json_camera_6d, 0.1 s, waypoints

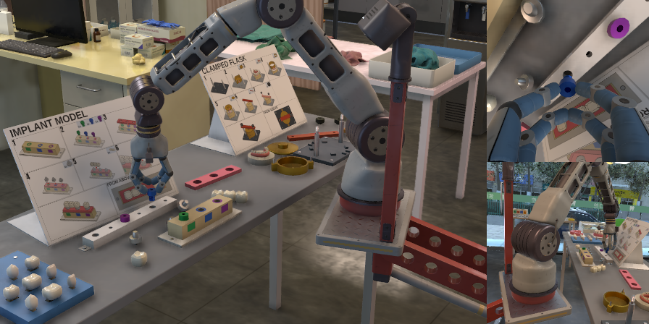R -235 58 1867, -2 87 49, -99 5 -13, 17, tips 18 -16 146, 18 17 146, -18 5 142, -18 -5 142. Base. Camera 826, 0 -93 -37
{"arm": {"position": [-0.235, 0.058, 1.867], "rotation": [0.138, 0.492, -0.860, -0.990, 0.054, -0.128], "gripper": 0.017, "thumb": [0.018, -0.016, 0.146], "index": [0.018, 0.017, 0.146], "middle": [-0.018, 0.005, 0.142], "ring": [-0.018, -0.005, 0.142]}, "base": [0.000, 0.000, 0.000]}

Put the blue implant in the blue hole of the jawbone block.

{"arm": {"position": [-0.230, 0.046, 1.857], "rotation": [0.244, 0.475, -0.845, -0.970, 0.101, -0.223], "gripper": 0.003, "thumb": [0.018, 0.004, 0.137], "index": [0.018, -0.012, 0.132], "middle": [-0.018, -0.010, 0.133], "ring": [-0.018, 0.011, 0.133]}, "base": [0.000, 0.000, 0.000]}
